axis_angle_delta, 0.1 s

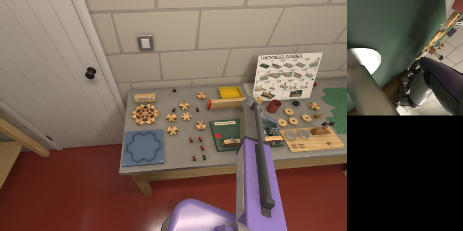R 620 -172 45, -89 -40 -21, 45 -81 -36, 14, tips 17 24 103, 17 71 105, 6 36 87, -8 32 78, -18 32 70. Base. Camera 28 196 832, 57 20 -80, 33 -94 0

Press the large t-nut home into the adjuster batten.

position: 0.3 0.0 0.0; rotation: 0.39 -0.51 0.77 0.3; gripper: 1.6; thumb: -0.1 -0.2 0.2; index: 0.0 0.0 0.0; middle: 0.0 0.0 0.0; ring: 0.0 0.0 0.0; little: 0.0 0.0 0.0
base: 0.0 0.0 0.0
